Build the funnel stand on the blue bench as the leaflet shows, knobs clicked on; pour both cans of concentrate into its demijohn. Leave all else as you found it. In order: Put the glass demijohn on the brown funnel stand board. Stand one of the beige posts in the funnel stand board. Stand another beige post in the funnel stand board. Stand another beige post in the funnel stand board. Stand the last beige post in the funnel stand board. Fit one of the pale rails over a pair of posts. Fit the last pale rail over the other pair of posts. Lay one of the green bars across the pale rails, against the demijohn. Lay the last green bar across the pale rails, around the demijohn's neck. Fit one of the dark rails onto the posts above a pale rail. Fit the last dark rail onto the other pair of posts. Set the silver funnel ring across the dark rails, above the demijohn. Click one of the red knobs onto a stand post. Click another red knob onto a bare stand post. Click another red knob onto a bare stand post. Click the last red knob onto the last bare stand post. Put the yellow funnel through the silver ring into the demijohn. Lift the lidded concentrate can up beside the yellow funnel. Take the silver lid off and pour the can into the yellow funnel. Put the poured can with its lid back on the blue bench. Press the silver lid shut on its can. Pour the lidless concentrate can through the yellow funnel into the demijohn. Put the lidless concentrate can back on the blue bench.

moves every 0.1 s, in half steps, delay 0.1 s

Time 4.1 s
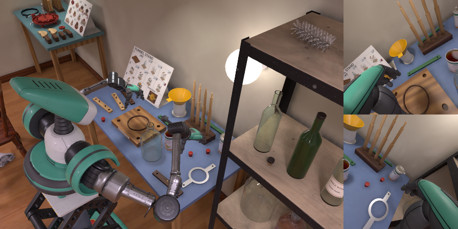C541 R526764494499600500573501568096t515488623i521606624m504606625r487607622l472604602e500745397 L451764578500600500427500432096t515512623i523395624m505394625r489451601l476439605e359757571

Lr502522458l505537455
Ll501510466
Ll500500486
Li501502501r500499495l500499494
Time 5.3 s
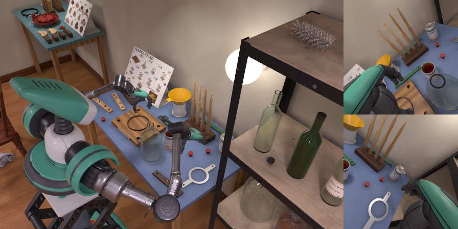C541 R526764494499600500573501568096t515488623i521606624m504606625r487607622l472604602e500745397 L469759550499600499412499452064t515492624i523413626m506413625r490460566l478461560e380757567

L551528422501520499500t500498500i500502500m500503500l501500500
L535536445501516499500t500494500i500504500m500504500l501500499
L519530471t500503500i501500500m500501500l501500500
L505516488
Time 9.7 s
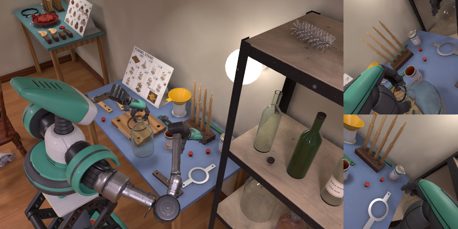C541 R526764494499600500573501568096t515488623i521606624m504606625r487607622l472604602e500745397 L463757542500600499410500457031t517477624i524431625m506431625r490458556l478458551e379756568

L482440598500484500500e469456528
L480448604500482500500e470470521
L477456610500478500500e468474517
L476464611501476501500e468478514
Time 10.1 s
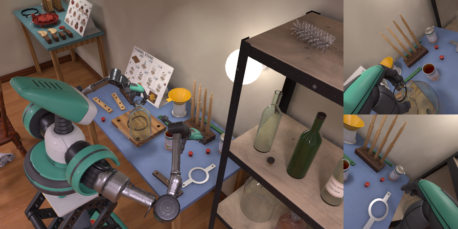C541 R526764494499600500573501568096t515488623i521606624m504606625r487607622l472604602e500745397 L459747566500600499417499444031t516477624i524431625m506431625r490458556l478458551e373749572

L476476611503474500500t501467488i498518495m499516494r500499500e468482511
L474490610503472500500e468488508
L475504600501472501500e469494507
L478514586500474500500t501468489i497517495
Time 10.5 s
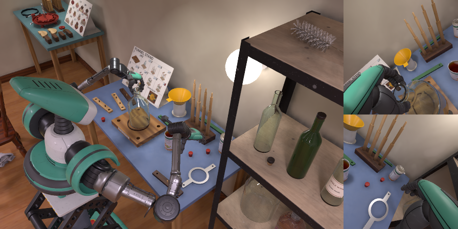C541 R526764494499600500573501568096t515488623i521606624m504606625r487607622l472604602e500744397 L454747587500600499429499429031t515477624i525431626m506431626r490457556l478458551e366746574

L484524567501478499500
L486532550503480500500t502469490
L491538530503486500500
L495542514500490500500
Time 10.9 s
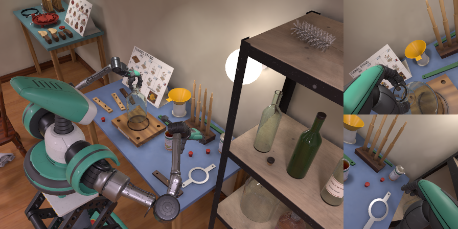C541 R526764494499600500573501568096t515488623i521606624m504606625r487607622l472604602e500745397 L451755597500600500439500421031t515477624i524431626m506431626r490457556l478458551e362748574

L499538504
L500528500t502470490i498515496m500515494
L499514499
hold
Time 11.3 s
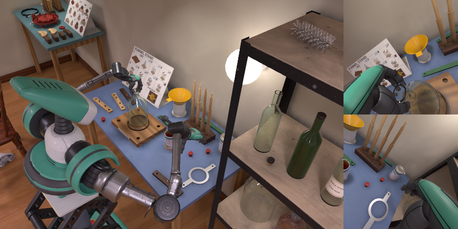C541 R526764494499600500573501568096t515488623i521606624m504606625r487607622l472604602e500745397 L451761598500600499440500420031t515477624i525431626m506431626r490457556l478458551e360751573

hold
hold
hold
hold
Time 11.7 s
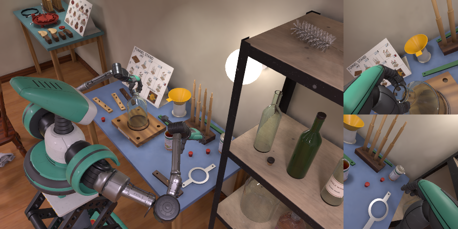C541 R526764494499600500573501568096t515488623i521606624m504606625r487607622l472604602e500745397 L451761598500600500440500420031t515477624i525431626m506431626r490457556l478458551e360751573

L498490496
hold
hold
hold
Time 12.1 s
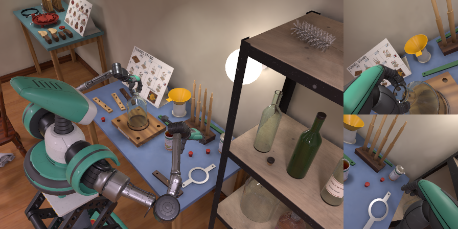C541 R526764494499600500573501568096t515488623i521606624m504606625r487607622l472604602e500745397 L451760597500600500440500420031t515477624i525431626m506431626r490457556l478458551e360751573

hold
L499496499
L499500499
L499504499
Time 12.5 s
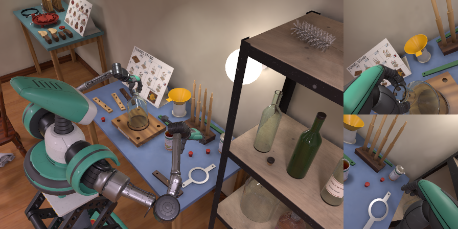C541 R526764494499600500573501568096t515488623i521606624m504606625r487607622l472604602e500745397 L451761597500600499440500420031t515477624i525431626m506431626r490457556l478458551e360751573

L499504499
L499504499
L497502497
L497504497
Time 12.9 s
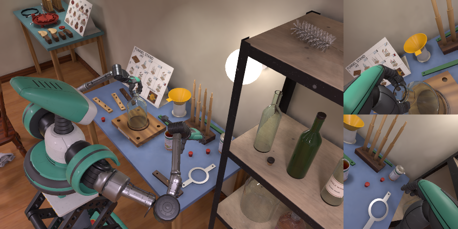C541 R526764494499600500573501568096t515488623i521606624m504606625r487607622l472604602e500745397 L451763597500600499440500420031t515477624i525431626m506431626r490457556l478458551e359752573

L499504499
L500504497
L500502497
L499502499
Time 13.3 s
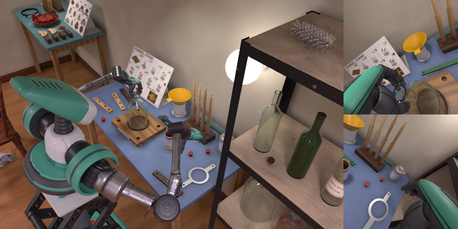C541 R526764494499600500573501568096t515488623i521606624m504606625r487607622l472604602e500745397 L451765597500600500440500420031t515477624i525431626m506431626r490457556l478458551e358753572

L499502499
Lt503471490i497516495
L500494500
hold
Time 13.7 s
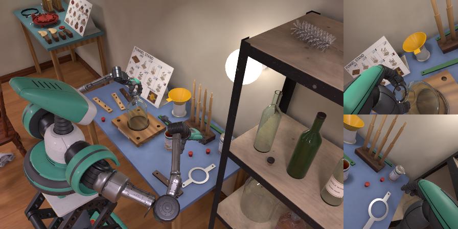C541 R526764494499600500573501568096t515488623i521606624m504606625r487607622l472604602e500745397 L451766597500600500440500420031t515478624i524431626m506431625r490457556l478458551e358753572

hold
hold
hold
L499494499
